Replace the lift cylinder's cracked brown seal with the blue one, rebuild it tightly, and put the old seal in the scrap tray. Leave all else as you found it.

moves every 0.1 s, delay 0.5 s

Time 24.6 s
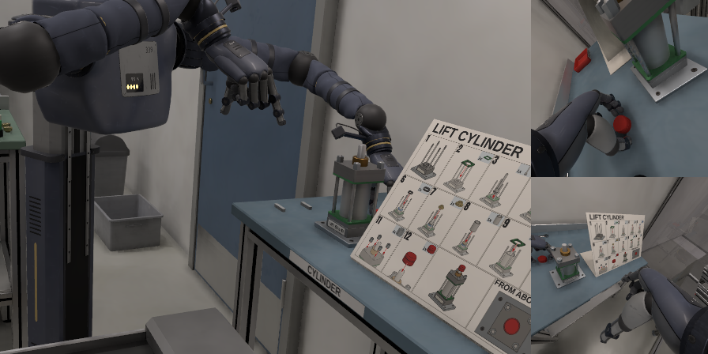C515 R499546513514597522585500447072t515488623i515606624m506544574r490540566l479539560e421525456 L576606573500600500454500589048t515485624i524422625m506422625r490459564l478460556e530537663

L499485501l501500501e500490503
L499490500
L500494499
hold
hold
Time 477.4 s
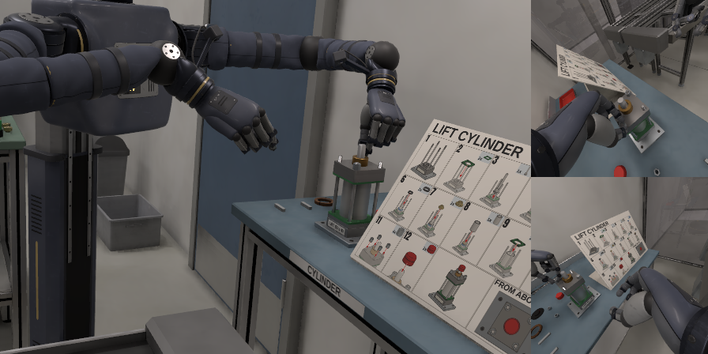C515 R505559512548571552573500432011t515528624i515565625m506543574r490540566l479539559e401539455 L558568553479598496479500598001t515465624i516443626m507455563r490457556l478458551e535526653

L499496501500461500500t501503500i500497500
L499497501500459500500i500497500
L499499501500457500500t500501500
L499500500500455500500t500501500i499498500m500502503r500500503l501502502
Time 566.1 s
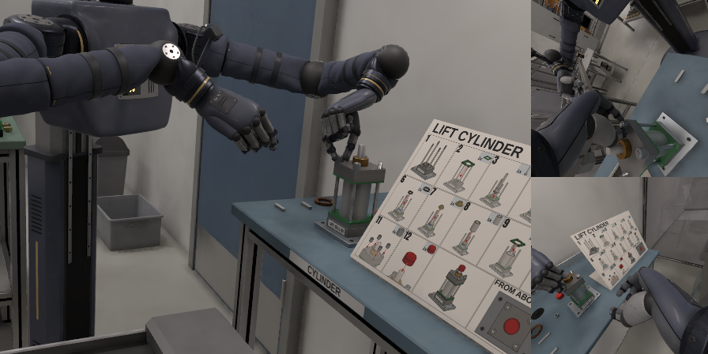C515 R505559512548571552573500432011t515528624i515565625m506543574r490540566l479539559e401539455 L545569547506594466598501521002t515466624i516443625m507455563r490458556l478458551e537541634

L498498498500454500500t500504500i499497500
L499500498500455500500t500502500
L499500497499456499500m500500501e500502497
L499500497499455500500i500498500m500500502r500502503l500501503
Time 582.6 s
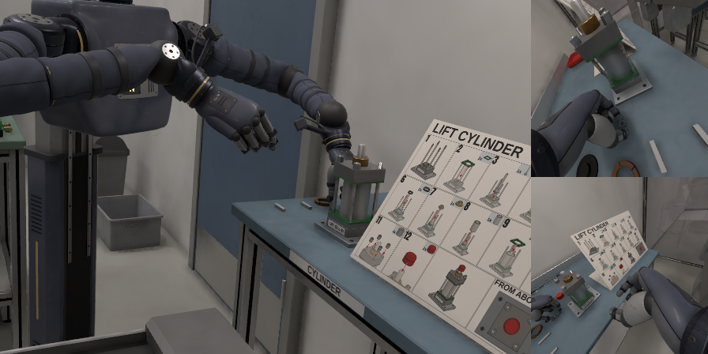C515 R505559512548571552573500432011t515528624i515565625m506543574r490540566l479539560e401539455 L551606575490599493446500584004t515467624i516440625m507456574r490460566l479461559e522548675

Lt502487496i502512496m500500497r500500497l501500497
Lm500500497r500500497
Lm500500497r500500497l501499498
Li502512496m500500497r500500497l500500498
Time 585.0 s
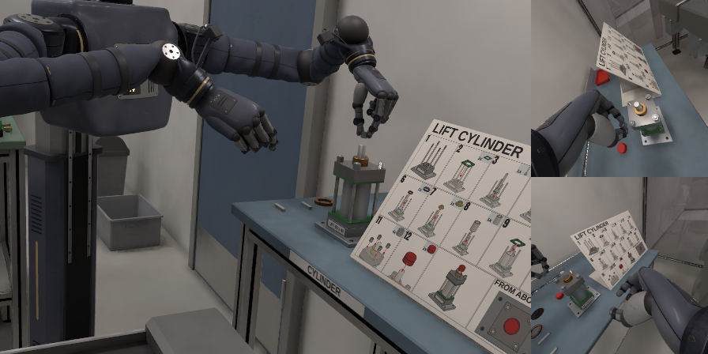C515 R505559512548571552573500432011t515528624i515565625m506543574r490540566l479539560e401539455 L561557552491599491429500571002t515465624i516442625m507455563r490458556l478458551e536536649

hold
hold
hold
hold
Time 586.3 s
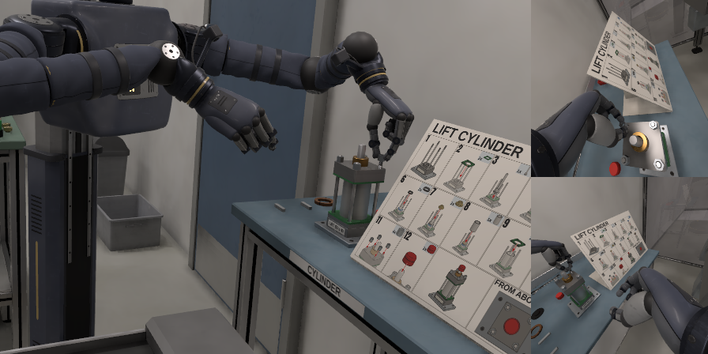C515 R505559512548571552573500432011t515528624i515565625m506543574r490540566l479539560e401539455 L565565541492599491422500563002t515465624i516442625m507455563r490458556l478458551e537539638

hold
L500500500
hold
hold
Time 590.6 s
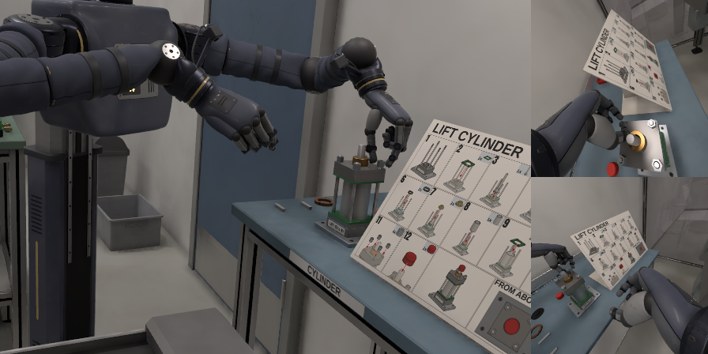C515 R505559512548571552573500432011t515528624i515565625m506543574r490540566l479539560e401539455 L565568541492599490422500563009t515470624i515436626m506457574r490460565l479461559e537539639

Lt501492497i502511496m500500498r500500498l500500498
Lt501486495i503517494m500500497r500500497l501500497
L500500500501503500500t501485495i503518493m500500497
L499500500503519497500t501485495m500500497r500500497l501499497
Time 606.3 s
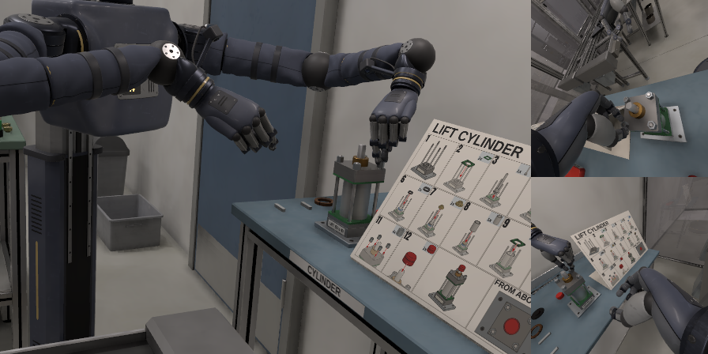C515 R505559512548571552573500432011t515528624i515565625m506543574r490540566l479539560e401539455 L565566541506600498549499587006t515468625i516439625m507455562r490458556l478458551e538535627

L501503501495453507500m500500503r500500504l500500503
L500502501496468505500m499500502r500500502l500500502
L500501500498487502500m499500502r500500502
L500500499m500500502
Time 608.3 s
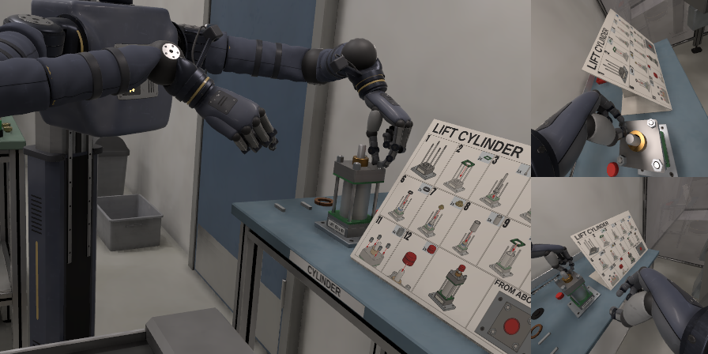C515 R505559512548571552573500432011t515528624i515565625m506543574r490540566l479539560e401539455 L565568541492599491424500566001t515465624i516442625m506456571r490460562l479460556e538533640

L499500501500549495500m500500497r500499498l500499498
L500500501500551497500
L500500501500553500500m500499497r500499498l500499499
L500500501500550501500
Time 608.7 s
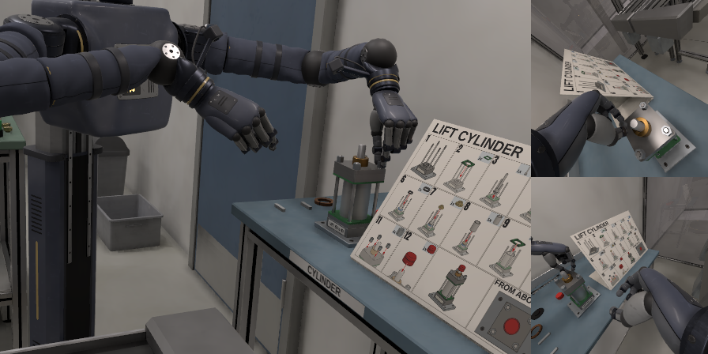C515 R505559512548571552573500432011t515528624i515565625m506543574r490540566l479539560e401539455 L565568541500600500481500598000t515464624i516442625m506456567r490460559l479460553e538535639

L500500500500544500500
L500500500501538499500
L499499501501523499500
L499499500501508499500
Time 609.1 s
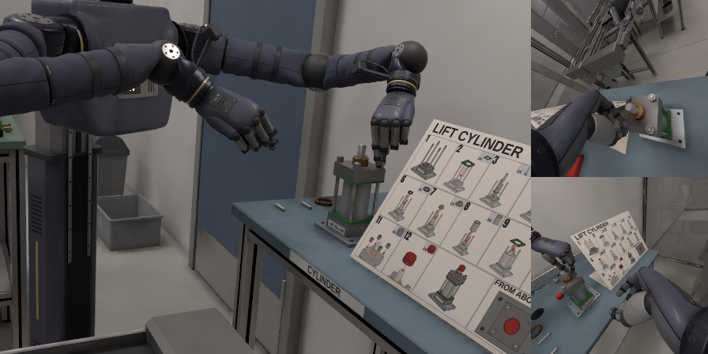C515 R505559512548571552573500432011t515528624i515565625m506543574r490540566l479539560e401539455 L565568541505600497553500585000t515464624i516442625m507456564r490459557l478459551e538536629

hold
hold
L500499500500488499500t501487496i502512496r500499500
L500497500500475499500t501495499i501504499e513509540
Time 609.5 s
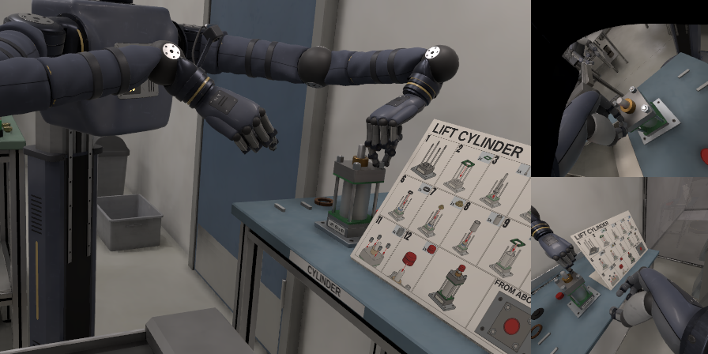C515 R505559512548571552573500432011t515528624i515565625m506543574r490540566l479539560e401539455 L565568541502600495592501539001t515465624i516443625m507455562r490458556l478459551e534531605

L500496501500463499500t500501500i500499500r500501500
L500495501499454499500t500502500i499498500r500501500
L500496500499450499500t500503500i499497500e507508555
L500498500499449500500t501503500i500497500e503502549
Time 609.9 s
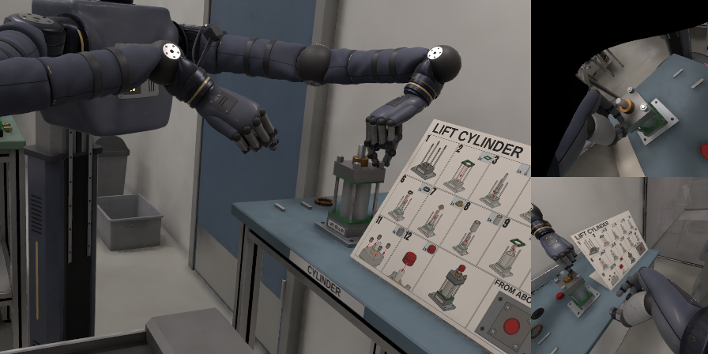C515 R505559512548571552573500432011t515528624i515565625m506543574r490540566l479539560e401539455 L565568541502600495593500538002t515465624i516443625m507455562r490458556l478459551e533530602

L500500500499449502500
L501500500499450505500i500498500m500501505r500500503l500500503
L502501499499451507500t500501500m500501504r500501504l500501503
L502502500498452508500i499499500m500501508r500501507l501502506e500491510
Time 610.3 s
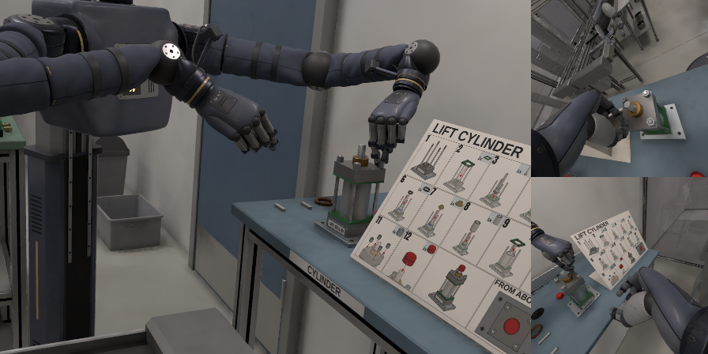C515 R505559512548571552573500432011t515528624i515565625m506543574r490540566l479539560e401539455 L565567541505600497556499583005t515467625i516440625m507455562r490458556l478459551e538534622

L501502500496452508500m500500505
L501503501495453507500r500500504l500500503
L500502501496468505500m500500502l500500502
L500501500498487502500m500500502r500500502l500500502
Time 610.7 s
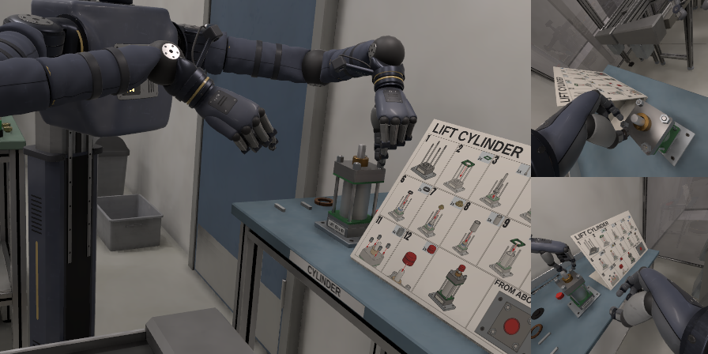C515 R505559512548571552573500432011t515528624i515565625m506543574r490540566l479539560e401539455 L565567541501600500485500599008t515470625i516437625m507456565r490459558l478459553e538534638

hold
Lm499500502
Lt500497500i501503500m499500502
Lt500494500i501505500
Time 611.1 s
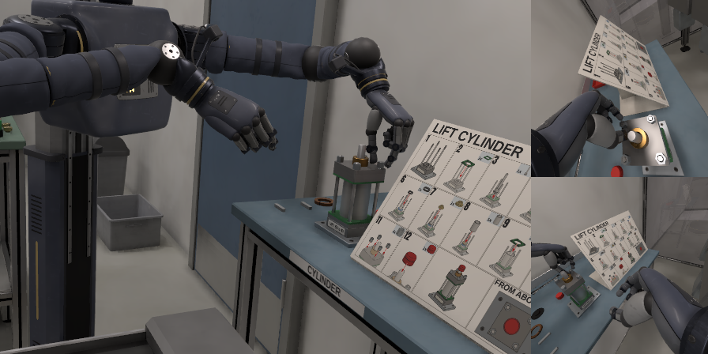C515 R505559512548571552573500432011t515528624i515565625m506543574r490540566l479539560e401539455 L565568541493599492426500567009t515470625i515437625m507456571r490460564l479460558e538532641

Lm500500501
Lt500494500i500505500
Lt500497499i500503499
Lt500491497i501509497m500500498r500500499l500500499
Lt501485494i502515494m500500497r500500497l500500497
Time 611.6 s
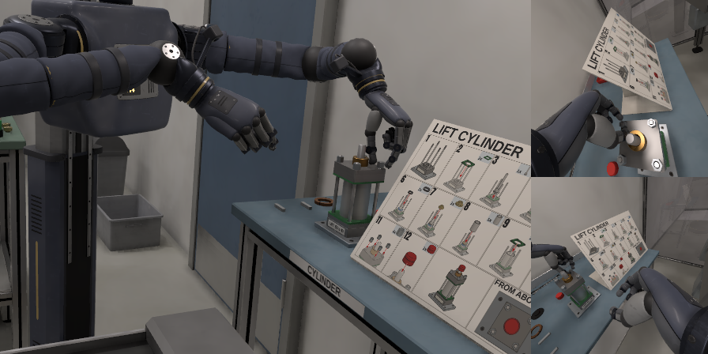C515 R505559512548571552573500432011t515528624i515565625m506543574r490540566l479539560e401539455 L565568541492599491422500563007t515469625i516438626m506456574r490460566l479461559e538532640

Lt501483493i503517493l501500497
L500499500500501500500t501483494i503517494m500500497r500500497
L499499500502516498500m500500497r500500497l501499498
L499499499504534495500m500500497l500500498
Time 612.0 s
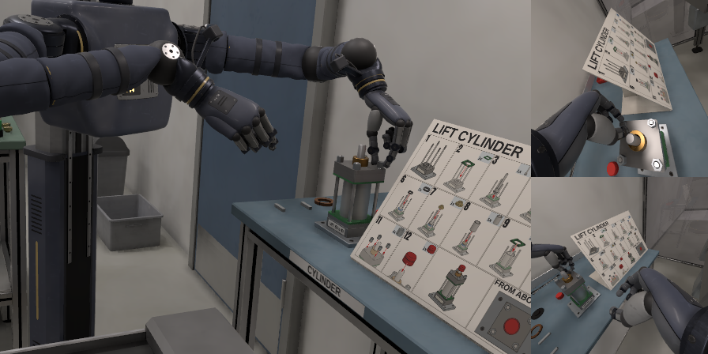C515 R505559512548571552573500432011t515528624i515565625m506543574r490540566l479539560e401539455 L565568541492599491422500563002t515466625i516440626m506456574r490460566l479461559e538532640

L499499499504545493500m500500497r499500497l500500498
L498499500503548492500t503483494m500500497r499500497l500500498
L498500500501548492500e500504492
L499500501500548493500m500500497r500499498l500499498
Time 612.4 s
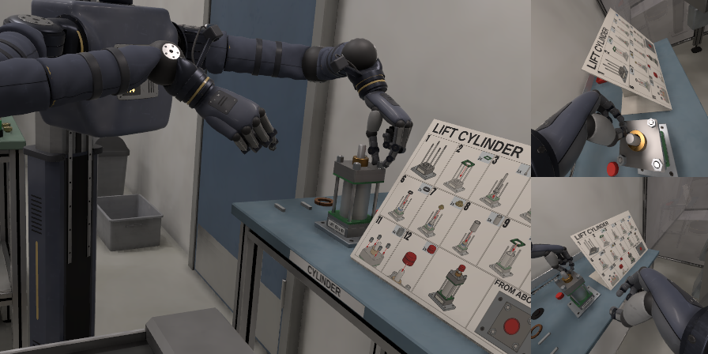C515 R505559512548571552573500432011t515528624i515565625m506543574r490540566l479539560e401539455 L565568541492599493429500570000t515464624i516441625m506456570r491460562l479460556e538532641

L499500501499549494500
L500500501499551497500
L500500501500553500500m500499498r500499499l500499499
L500500501501550500500
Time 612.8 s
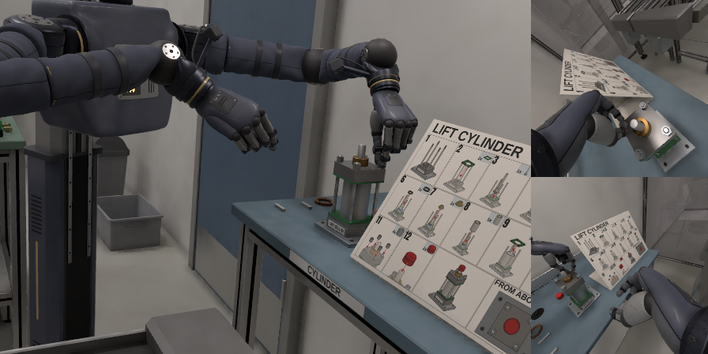C515 R505559512548571552573500432011t515528624i515565625m506543574r490540566l479539560e401539455 L565568541500600500481500598001t514464624i516442626m506456567r490460559l479460553e538533639

L500500500501544500500
L500500500501538500500r500499499
L499500501501523499500
L499499501501508499500
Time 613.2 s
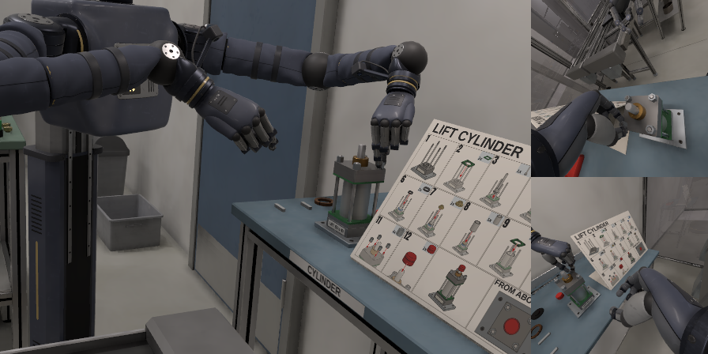C515 R505559512548571552573500432011t515528624i515565625m506543574r490540566l479539560e401539455 L565568541504600496561500579001t515464624i516442626m506455564r490459557l478459552e538535623

hold
hold
L500499500500488499500t502487496i502511496e508503520
L500498500500475499500t501495499i501504499
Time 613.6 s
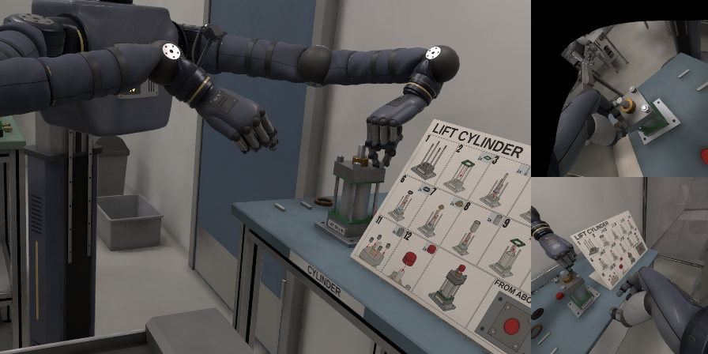C515 R505559512548571552573500432011t515528624i515565625m506543574r490540566l479539560e401539455 L565568541501600494593501537002t515465624i516443625m506455563r490458556l478458551e533530603

L500496501500463499500t500501500i500499500
L500495501500454499500t500502500i499498500
L500496501499450499500t501503500i499497500e507507558
L500499500499449499500t500504500i499496500e503500551
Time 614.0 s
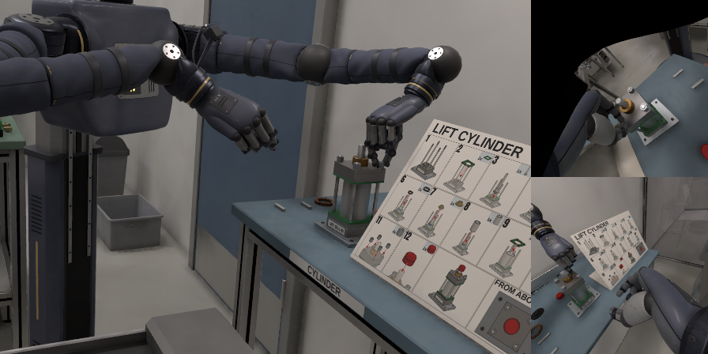C515 R505559512548571552573500432011t515528624i515565625m506543574r490540566l479539560e401539455 L565568541501600495593501538002t515465624i516443625m506455563r490458556l478458551e533529602

L500500500500450502500t500503500
L501500499500452505500m500500501r500500501
L502501499499452507500m500499503r500502503l500500503
L502502500497452508500m500501506r500502506l500501504
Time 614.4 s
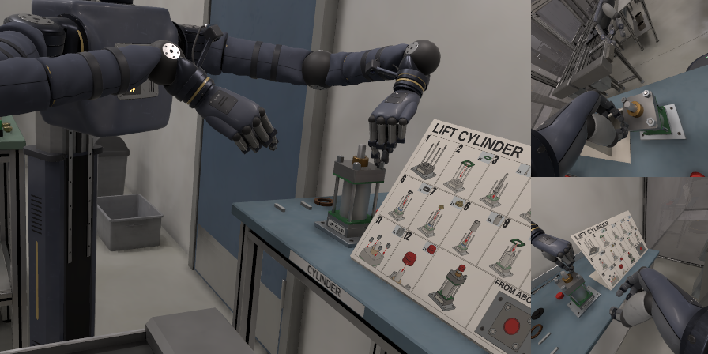C515 R505559512548571552573500432011t515528624i515565625m506543574r490540566l479539560e401539455 L565567541505600498557499582005t514467625i516440626m506455563r490458556l478458551e538534622

L501503501496453507500t501500500m500503506r500501504l501503504e500492507
L501503501495453507500m500501506r500500503l501502504
L500501501496466505500m500500505r500500502l500500503
L500501500498485502500r500500502l500500503
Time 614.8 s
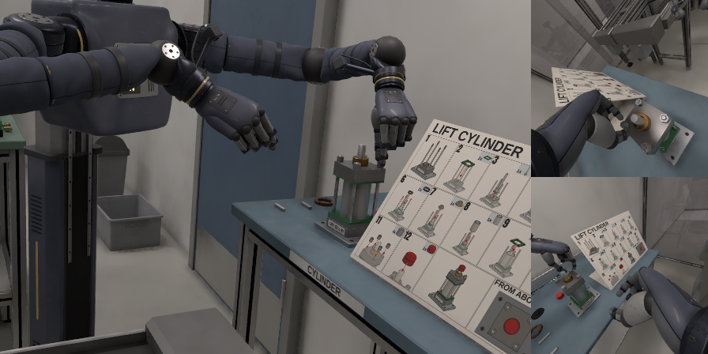C515 R505559512548571552573500432011t515528624i515565625m506543574r490540566l479539560e401538455 L565567541499600501477499597010t514470625i515437626m506455564r490458557l478458552e538532639

Lr500500502
Lm500500501r500500502
Lt500498500i500503500r500500503l501500501
Lt500494500i501506500
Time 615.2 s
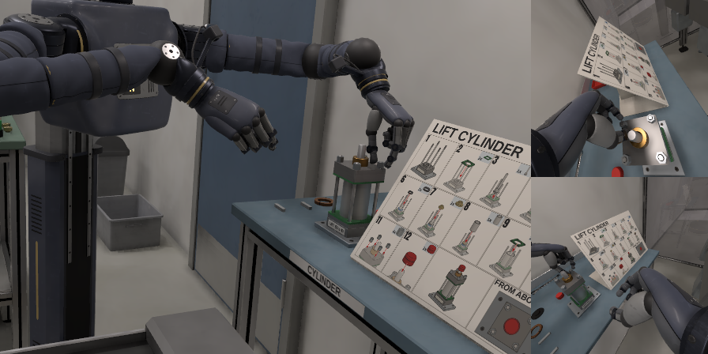C515 R505559512548571552573500432011t515528624i515565625m506543574r490540566l479539560e401539455 L565568541493599492426500568009t515470625i515436626m506457571r490459562l479461557e538530641

Li501506500
Lt500495500i501507500
Lt500498499i500504499
Lt500492497i501510496m500500499r500500498l500500499
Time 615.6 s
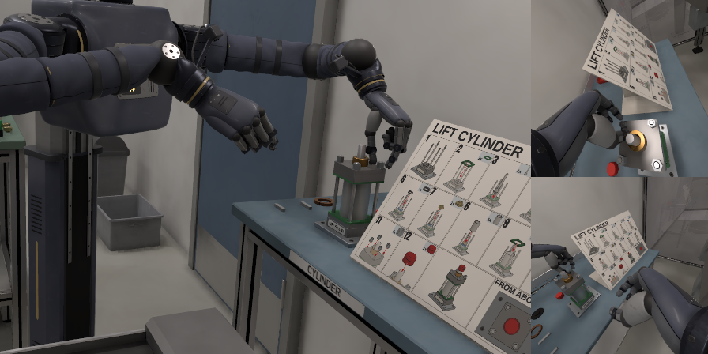C515 R505559512548571552573500432011t515528624i515565625m506543574r490540566l479539560e401539455 L565568541493599490422500563009t515470625i515437626m507456574r490460565l479461559e538530641

L499500500t501485495i502516494m500500497r500500497l500500497
Lt501482494i503519493
L499499500500501500500i503518493m500500497r500500497l501500497
L499499500502514498500t502483494m500500497r500500497l501499498
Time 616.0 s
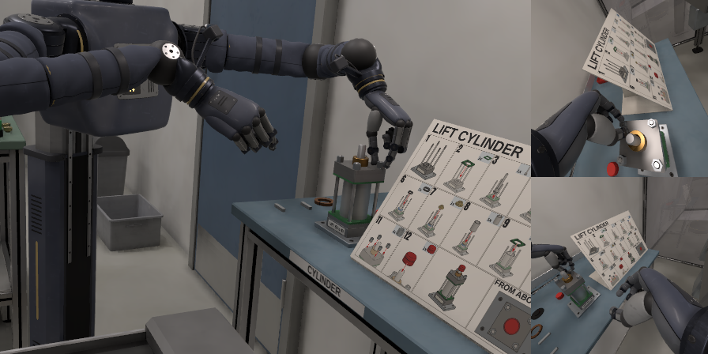C515 R505559512548571552573500432011t515528624i515565625m506543574r490540566l479539560e401539455 L565568541493599490422500563003t515466625i516441627m506456574r490459566l479461560e538530641

L499500499504533496500m500500497l501499498
L499500500504544494500m500500497r500500497l500500498
L498499500503547492500
L498500500502548492500m500500497r500500497l500500498
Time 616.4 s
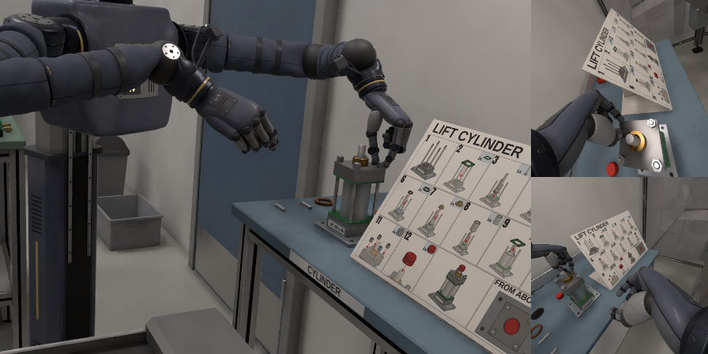C515 R505559512548571552573500432011t515528624i515565625m506543574r490540566l479539560e401539455 L565568541492599490422500563001t514465624i516442626m507456571r490460563l479461557e538530641

L499500501500548493500
L499500501499549495500
L500500501499550497500m500500497r499499498l500499499e499501469
L500500501500552499500
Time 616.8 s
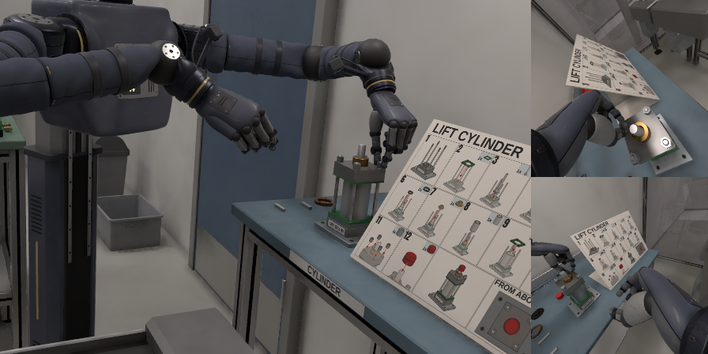C515 R505559512548571552573500432011t515528624i515565625m506543574r490540566l479539560e401539455 L565568541497600499462500592000t514464624i516442626m507456568r491460560l479460554e538531641

L500500501500549500500
L500500501500544500500t503484494m500499499r500499499l500499499
L500500501501540500500
L500499500501526499500
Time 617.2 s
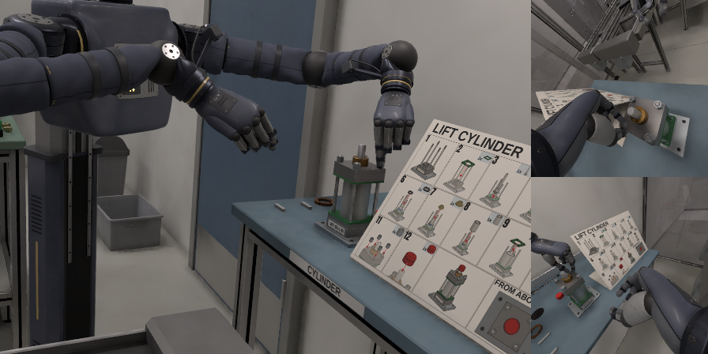C515 R505559512548571552573500432011t515528624i515565625m506543574r490540566l479539560e401539455 L565568541505600498533500594001t514465624i516442626m507456565r491460558l479460553e538535634

L499499500501510499500r500498499
hold
hold
L500499501501488499500t503484495i503514495
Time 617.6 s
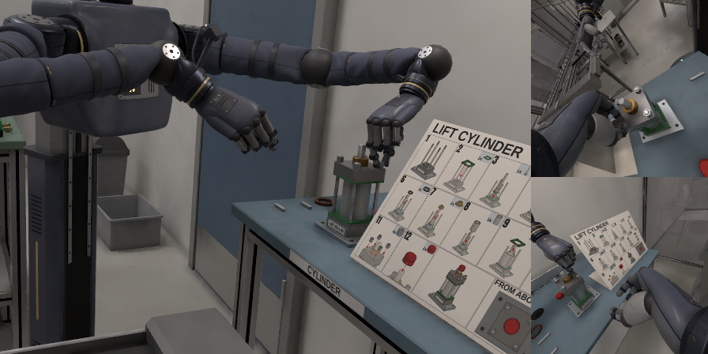C515 R505559512548571552573500432011t515528624i515565625m506543574r490540566l479539560e401539455 L565568541502600494590501544001t514465624i516442626m507455562r490458556l478458551e535530607

L500498500500475499500t502493498i501506498e514506539
L500496501499463499500t500501500i500499500
L500495501499454499500t500502500i499498500
L500496501499450499500t500503500i499497500
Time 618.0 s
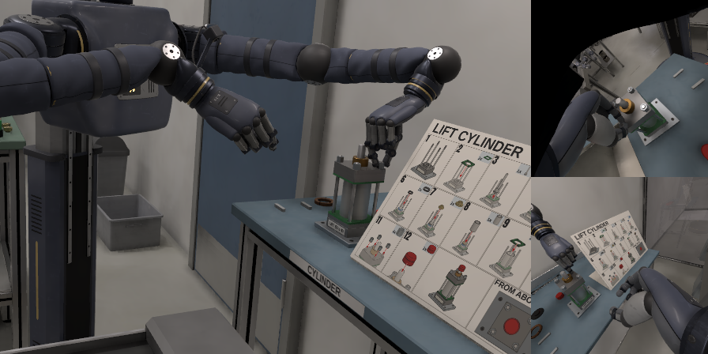C515 R505559512548571552573500432011t515528624i515565625m506543574r490540566l479539560e401539455 L564568541501600494593501536002t514466624i516443625m507455562r490457556l478458551e533529602

L500498500499449500500t500504500i499497499
L501500499499450502500
L501500499499452505500e500492525
L501500500499452507500t501500500i500498500m500500502r500502503l500501501
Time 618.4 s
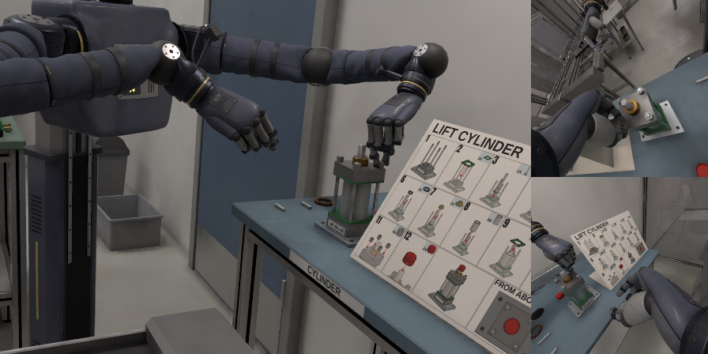C515 R505559512548571552573500432011t515528624i515565625m506543574r490540566l479539560e401539455 L565567541505600497564499577004t514467624i516441626m507455562r490457556l478458551e538533622

L501501501498452508500m500501507r500501503l501502505
L501503501496452508500m500501505r500502506l500501504e499505506
L501504500495452507500m499501507r500501503l500501503
L501503500496467505500m499500505r500503504l501502503
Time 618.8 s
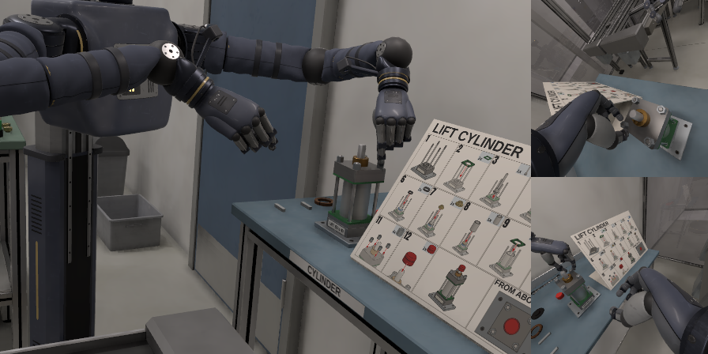C515 R505559512548571552573500432011t515528624i515565625m506543574r490540566l479539560e401539455 L565567541503600500495500600009t514471624i515438625m507455562r490457556l478458551e538532638

L500501500498486502500m500500505r500502503l501502503
Lm500500502r500501503
Lm500500502
Lt500498500i500501500r500499502l500499502
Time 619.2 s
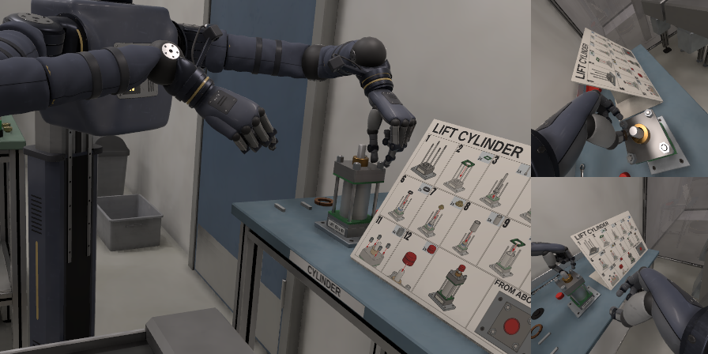C515 R505558512548571552573500432011t515528624i515565625m506543574r490540566l479539560e401538455 L565568541493600495437500578009t515470624i515436625m507456568r490459560l478460555e538531641

Lt500495500i500504500
hold
Lt500495500i500504500
Lt500496500i500504500
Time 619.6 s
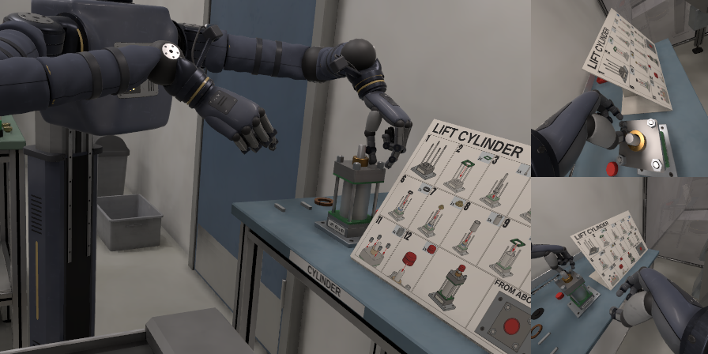C515 R505559512548571552573500432011t515528624i515565625m506543574r490540566l479539560e401538455 L565568541492599490422500563009t515470624i516436625m506456574r490461564l479462558e538532641

Lt500496499i500504499
Lt501490496i502510496m500500497r500500498l500500498
Lt502484494i503516494r500500497l501500497
L500500500500502500500m500500497
L499499499502516498500t501484494m500500497r500500497l501499497
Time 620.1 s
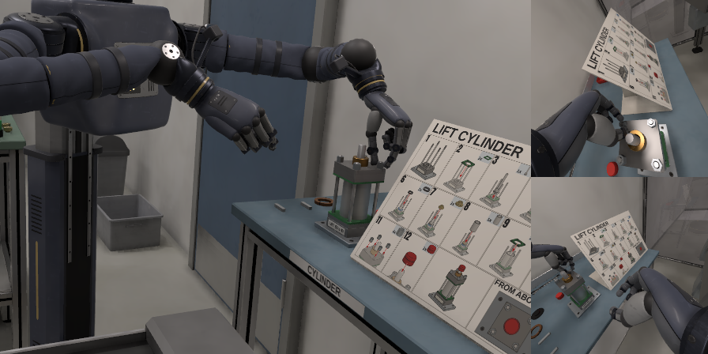C515 R505559512548571552573500432011t515528624i515565625m506543574r490540566l479539560e401538455 L565568541492599490422500563003t515466625i515439626m506456574r490460566l479461560e538532640

L499499499504534495500m500500497r500500497
L498499499504544493500i502515494m500500497l500500498
L498499499503547492500t503485495m500500497r500500497l500500498
L499499500502548492500
L499499501500549493500m500500497r500499497l500499498
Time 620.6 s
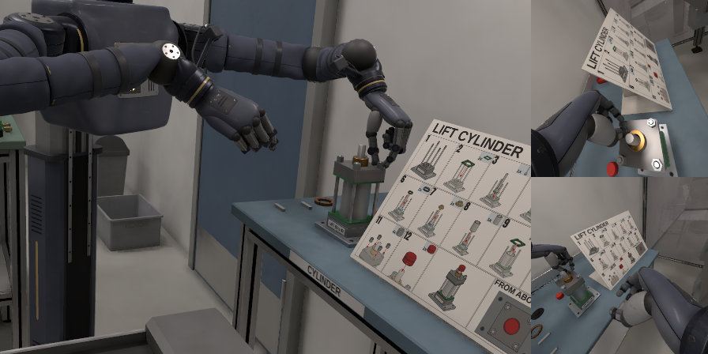C515 R505559512548571552573500432011t515528624i515565625m506543574r490540566l479539560e401538455 L565568541492599491425500566001t515465624i516441625m506456571r490460563l479461557e538532641

L499500501499549495500
L499500501499551497500m500500497l500499498
L500500501500553499500r499499499
L500499501500550500500
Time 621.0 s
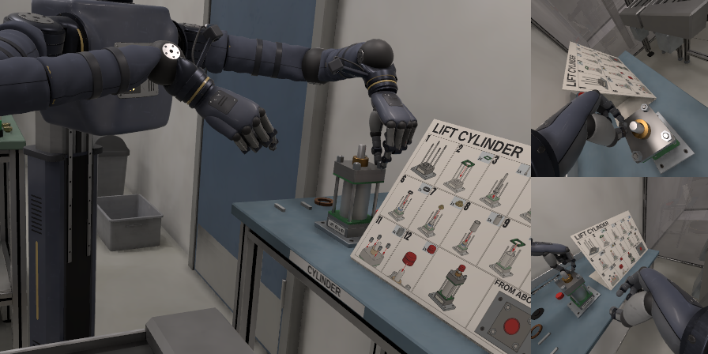C515 R505559512548571552573500432011t515528624i515565625m506543574r490540566l479539560e401538455 L565568541499600500472500596000t514464624i516441625m506456568r491460560l479460555e538533640

L500499500500544500500
L500500500501538500500m500499499r500499499l500499499
L499499501501523499500
L499499501501508499500
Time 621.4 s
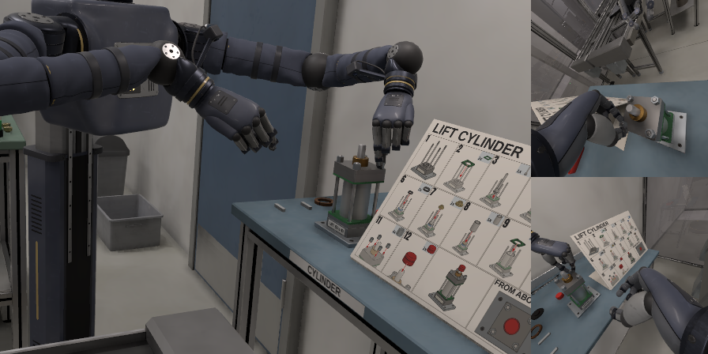C515 R505559512548571552573500432011t515528624i515565625m506543574r490540566l479539560e401538455 L565569541505600497553500585001t515464624i516441625m507456564r491459557l479459552e538535623

hold
L500499501501500499500t503483494i502513495r500499500
hold
hold
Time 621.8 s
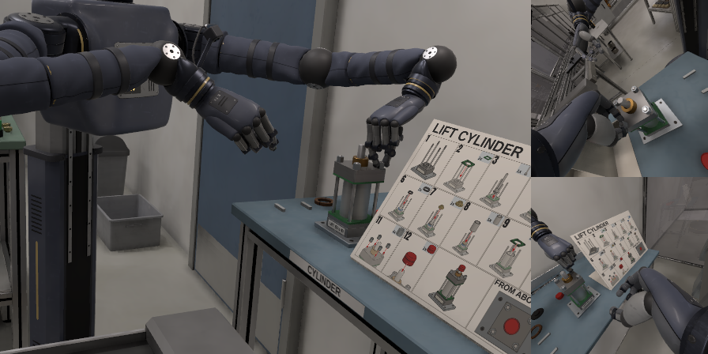C515 R505559512548571552573500432011t515528624i515565625m506543574r490540566l479539560e401538455 L565569541501600494590501543001t515465624i516442625m507456563r490458556l478459551e534531605

L500498500500488499500t503487496i502510497e508504520
L500497500500475499500t501496499i501503499
L499496501500463499500t499501500i500499500
L499495501499454499500t499502500i499498500e512511559
